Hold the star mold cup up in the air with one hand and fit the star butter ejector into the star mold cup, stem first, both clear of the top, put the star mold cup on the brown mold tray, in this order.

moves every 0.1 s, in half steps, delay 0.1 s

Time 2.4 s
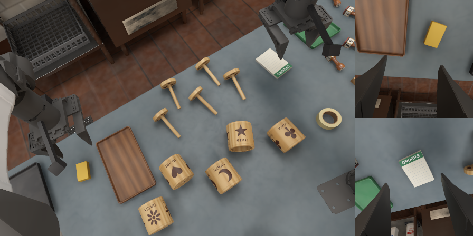C566 R557631348500600500408500461075 L420634290500600501408500461075

hold
L508500500
L520500502500502498500
L540500503501504496500
L566500507501508494500
L592498510502510492500
L612498513502512490500
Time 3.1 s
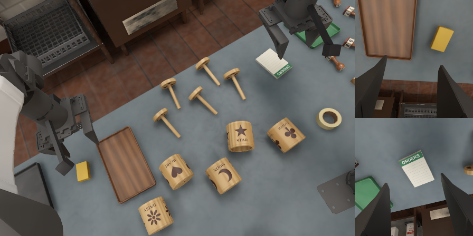C566 R557631348500600500408500461075 L427635291502600501407502463075

L621498517503514488500
L627500518503514488500
L627498518503514488500
L626494516503514488500
L626494516503516488500
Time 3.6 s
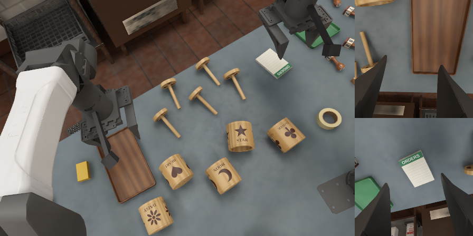C566 R557631348500600500408500461075 L454634295511599502404511473075

L626496516501516488500
L626496516501514488500
L628496514503514488500
L628496512503514488500
L626496512501514488500
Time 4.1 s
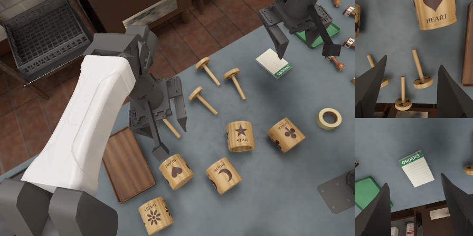C566 R557631348500600500408500461075 L484633299521598503403521485075

L620502513501514488500
L614508511500512490500
L598518510500510492500
L576526507499508494500
L551528503
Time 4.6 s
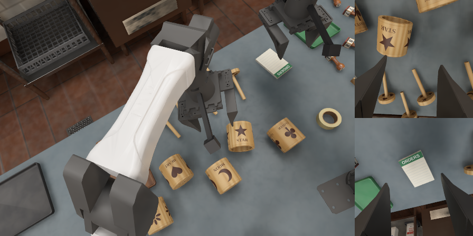C566 R557631348500600500408500461075 L511634302529596502404529496075

L529526500
L512518501
L506510499
hold
hold
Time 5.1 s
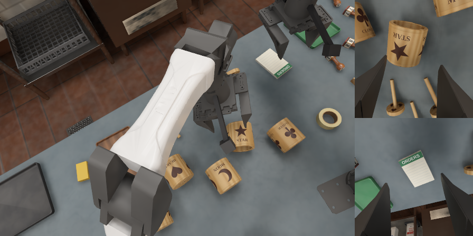C566 R557631348500600500408500461075 L518639302531595501405531498075

L504504501500500498500
L518518500505498495500
L533532499510496492500
L539544501510496492500
L534552504
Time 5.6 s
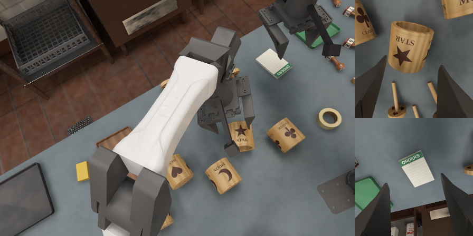C566 R557631348500600500408500461075 L521643302533594505406533498075

L526550504
L518544502
L510532500
L506520501
L504512501
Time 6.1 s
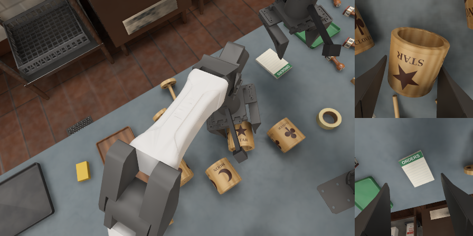C566 R557631348500600500408500461075 L526653303535594506406535498075

hold
L500502500
L500502500500500500460
L500502500500500500460
L500502502500500500460
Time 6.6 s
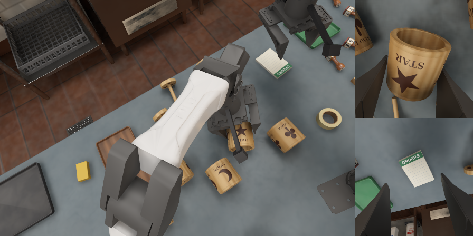C566 R557631348500600500408500461075 L526654303535593506406535498064

L500502500500500500490
L502502500500500500490
L500502500500500500490
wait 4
L498492502
R498500500 L492476500
R490500498500498500500 L482452496
R477502495502496500500 L473432494500498500500
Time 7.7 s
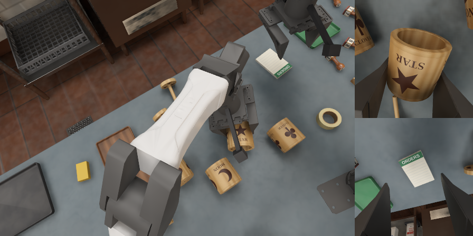C566 R557631347500600500408500461075 L525650303535594506406535498064

R456504488503492503500 L465426492498492500500
R434508483505490503500 L461430489495486497500
R415508477507486504500 L458446485493476494500
R401510474507484504500 L456464484491470494500
R391512474509482506500 L455480482487464493500
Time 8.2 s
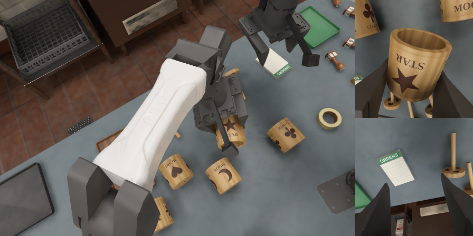C566 R544632344497600503411499453075 L517637301535593508408536487064

R387514473509482506500 L457486482487460493500
R384512470509482506500 L457490482488460491500
R382510469509482504500 L459490483488460491500
R380508469509482504500 L459490483488460491500
R383510472509482504500 L459488483487458493500
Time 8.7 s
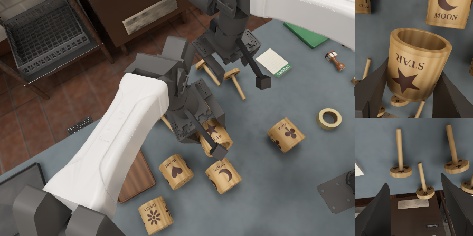C566 R517635337492599509420499441075 L506634297537592510419538455064

R395516474507482506500 L457488480487460493500
R410524480507484504500 L457490480488460491500
R435530489505490503500 L455490480488460491500
R453530498503494503500 L455490482490458492500
R475528503 L455488482490458492500
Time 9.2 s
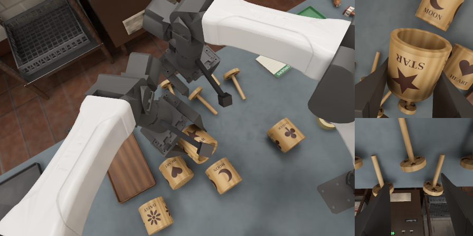C566 R495640333487598513428499431075 L494632292538591513443535426064

R488522506 L456488484490460492500
R497514505 L456490484488460491500
L457490482488460491500
L457490480487460493500
L457488482487460493500
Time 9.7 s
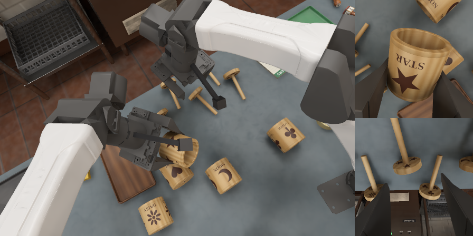C566 R494643333486598513428499431075 L483630288538591517471529409064

L457488480488458491500
L457490480488458491500
L457490480488458491500
L457490482490460492500
L457490482490460492500
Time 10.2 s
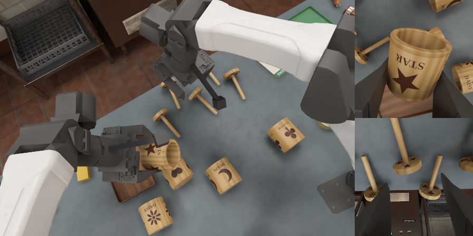C566 R494643333486598513428499431075 L474628284536591520501521402064

L455490482488460491500
L455490482488460491500
L457490482488460491500
L461490483489462493500
L466490486491468494500
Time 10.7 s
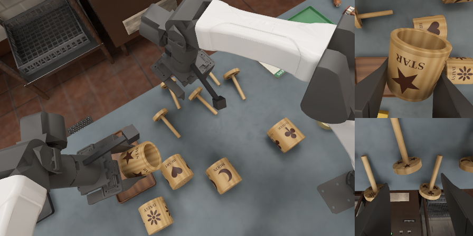C566 R494643333486598513428499431075 L463627279534591523533511406064

L475492492493476494500
L484494496497484495500
L492496498498490498500
L498496500
hold
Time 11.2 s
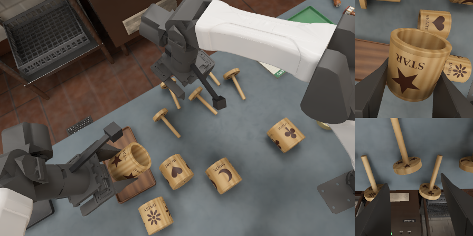C566 R494643333486598513428499431075 L458625278533591524547506412064

hold
R504524511497498495489
R508544520492496492500
R506554520
R501552515497498497500
R496548507
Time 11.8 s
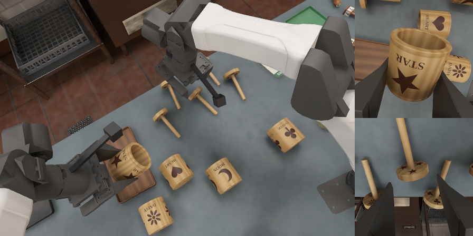C566 R495649336490599510429499430064 L458625278533591524547506412064

R495540503
R497528503
R498518502
hold
hold
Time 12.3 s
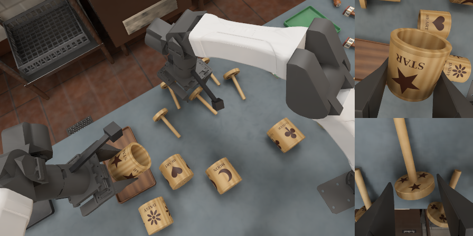C566 R494657337490599510429500430064 L458625278533591524547506412064

hold
R500502500500498500460
R498504500500498500460
R500504500500500500460
R500502500500500500490
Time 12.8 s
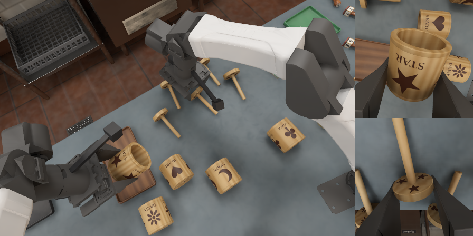C566 R494657337490599510429500429049 L458625278533591524547506412064

R498502500498500500490
R500502502498500500490
R498502500
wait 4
R500494498500500502500
R501480496
R503454495503504507500
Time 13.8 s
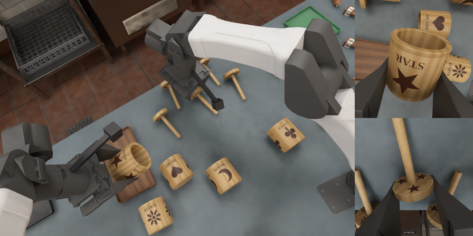C566 R494657337490599509429499429049 L458625278533591524547506412064

R506432493504508511500
R505418489506512520500
R504416484506514526500
R501428478508518530500
R500444473507520532500
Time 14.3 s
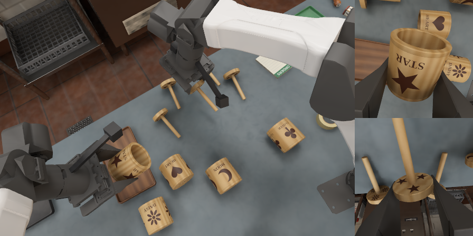C566 R495643335479597514425494434049 L458625278533591524547506412064

R500454471509522533500
R497462469509522535500
R495464466509522535500
R495468466509522535500
R495466466511522535500
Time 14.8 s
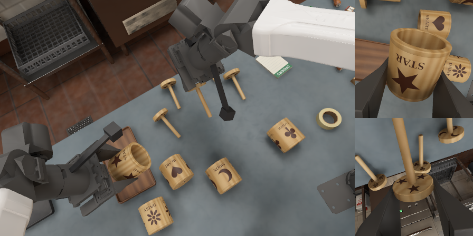C566 R494632329458587526419477446049 L458625278533591524547506412064

R495466468511522535500
R495464468511522535500
R495464468510522537500
R497464469510522537500
R496466470511522535500
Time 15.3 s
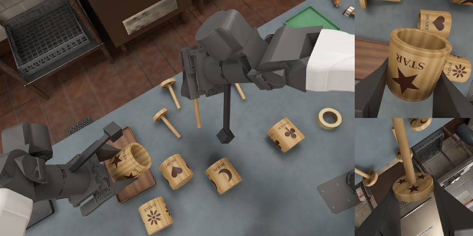C566 R493624321441569541420457458049 L458625278533591524547506412064

R496466470511522535500
R496468470511522535500
R499466469511522535500
R497466469511522535500
R496464470510522537500
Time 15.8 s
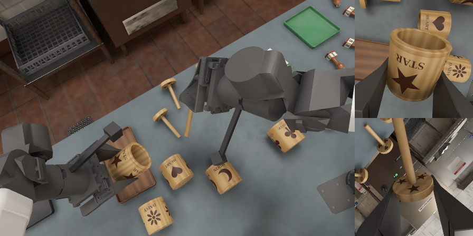C566 R492616313432545559430437467049 L458625278533591524547506412064

R496464470510522537500
R500462471510522537500
R501462469513522536500
R501462467512522538500
R499464467510522537500
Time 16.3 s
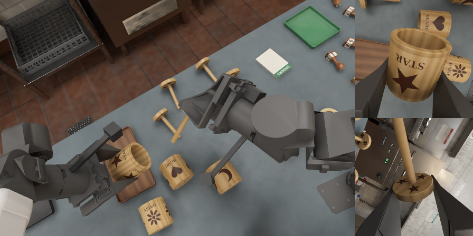C566 R492609307434522572443423472049 L458625278533591524547506412064

R493466468510522537500
R489474469509520533500
R482484471508518528500
R477492474507514524500
R475500482506510518500
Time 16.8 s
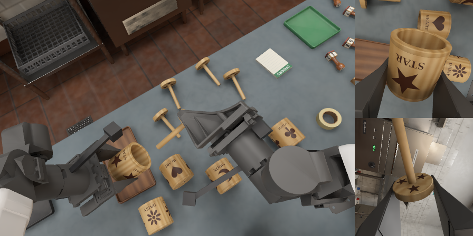C566 R490603299444500583461412474049 L458625278533591524547506412064

R480504487504506511500
hold
hold
hold
hold
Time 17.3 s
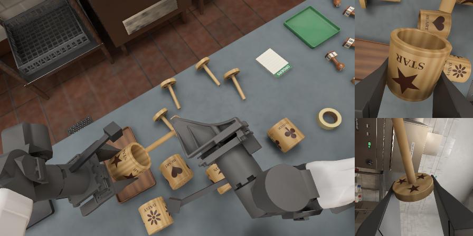C566 R486603296448494585467410473049 L458625278533591524547506412064

R493502503
R489510504500498500500
R481520502500496498500
R473526502500496498500
R466530498500496498500
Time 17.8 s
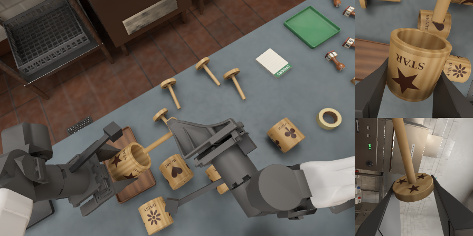C566 R483607297447494584466410472049 L458625278533591524547506412064

R463530492
R462524485500498500500
R461520483
R461516481
R465516482
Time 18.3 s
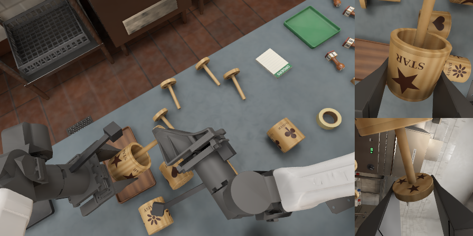C566 R475612294446495584465411472049 L458625278533591524547506412064

R474512486
R482506490
hold
hold
hold
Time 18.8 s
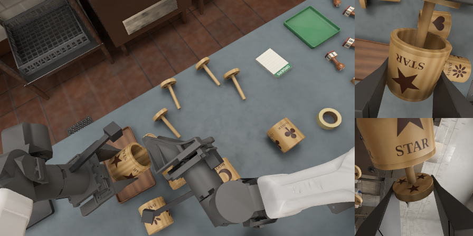C566 R471615292445495584465411472049 L458625278533591524547506412064

R495502497
R491506494
R491506494
R491504494
R491502494
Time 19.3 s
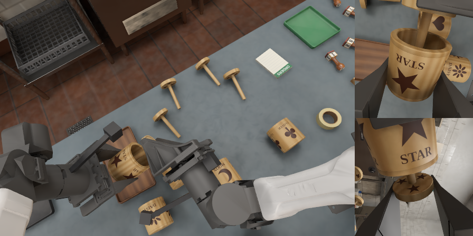C566 R469616291445495584465411472049 L458625278533591524547506412064

R489502495
hold
R495500497
hold
hold
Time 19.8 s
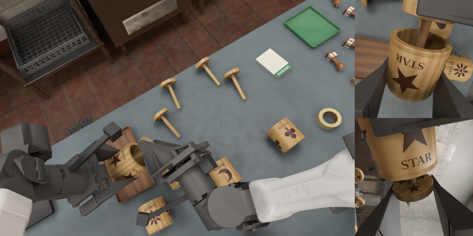C566 R468616290446495584465411472049 L458626278532592524548506412064

R499498496
R499498494
R499498494
R497500493
R495498495
R493496496
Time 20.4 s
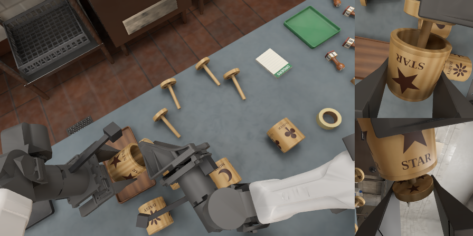C566 R468616290446495584465411472049 L458626277532592523548506412064

R492498498
R492502500
R492502498
R493502494
R495500497
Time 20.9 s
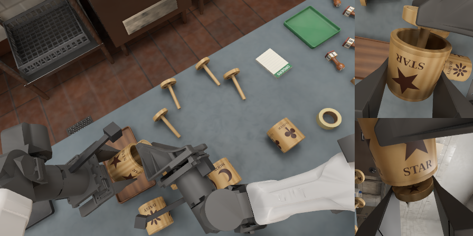C566 R467617289446495584465411472049 L458626277532592523548506412064

hold
hold
R493502496498498502500
R487506495497496503500
R485506493
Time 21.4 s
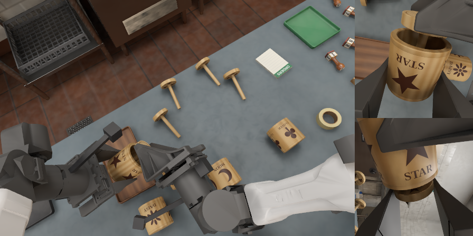C566 R465618289445495583466410472049 L458626278532592523548506412064

R486506491
R485504493
R485504493
R489502493
hold
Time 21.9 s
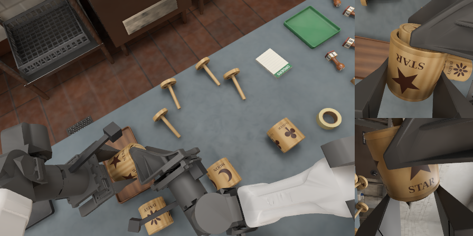C566 R463619288445495583466410472049 L458626278532592524548506412064

hold
R495500495500496500510
hold
hold
R500498498500494498500
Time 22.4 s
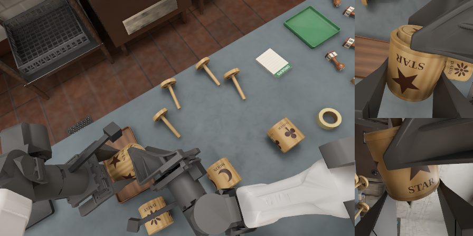C566 R463619288445495584467410473059 L457626278531592524548506412064

R508494502500492498500
R519490506501488496500
R526488514501484494500
R526488512502476492500
R519492506502470490500
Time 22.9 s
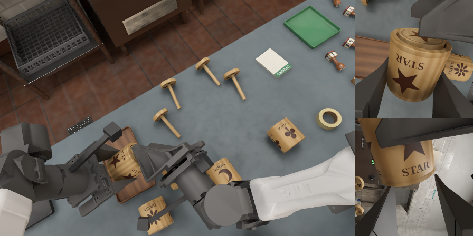C566 R466617289438496579467411469059 L458626278531592524548506412064

R512496501503464488500
R507500497501462486497
R505500495501460486500
R507500495501460486493
R506502493501460486500
